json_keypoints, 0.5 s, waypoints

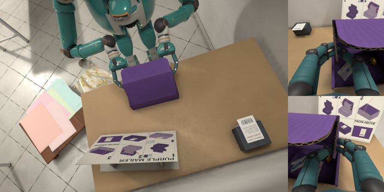R 481 -116 168, 92 4 -38, 7 -100 6, 0, tips 0 -8 145, 12 9 147, -12 6 146. L 494 121 170, 92 -12 -38, -15 -99 -5, 0, tips 0 7 146, 12 -10 147, -12 -7 146. Base. Camera 894 31 1022, -35 -8 -93, 27 95 -18
{"right": {"points": [369.7, -121.1, 213.7, 479.9, -106.1, 167.6, 481.3, -126.0, 168.8], "thumb": [0.0, -7.8, 145.1], "index": [11.5, 9.4, 147.1], "middle": [-11.5, 6.3, 145.9]}, "left": {"points": [383.7, 135.6, 215.6, 492.2, 111.6, 169.2, 495.1, 131.3, 170.2], "thumb": [0.0, 6.5, 145.6], "index": [11.5, -9.9, 147.5], "middle": [-11.5, -7.4, 146.3]}, "base": [0.0, 0.0, 0.000]}

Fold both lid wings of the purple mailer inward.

{"right": {"points": [337.0, -121.2, 130.8, 456.1, -103.8, 126.9, 457.4, -123.6, 129.4], "thumb": [0.0, 2.6, 140.4], "index": [11.5, -5.7, 141.0], "middle": [-11.5, -0.5, 143.4]}, "left": {"points": [353.1, 138.6, 133.0, 470.6, 112.5, 130.1, 473.3, 132.2, 132.2], "thumb": [0.0, -5.5, 139.7], "index": [11.5, 7.1, 140.5], "middle": [-11.5, -0.3, 143.2]}, "base": [-0.4, -0.4, -0.001]}
